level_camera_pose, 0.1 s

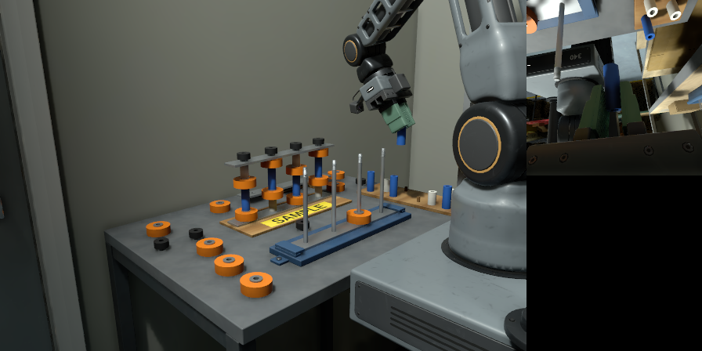R 288 126 906, 35 84 -41, 76 0 65, 17. Base. Camera 1182, -1 25 97, 100 3 0
R572532477535584459576500565017 B500500500

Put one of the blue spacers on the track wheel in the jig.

R562528469535584459577500564000
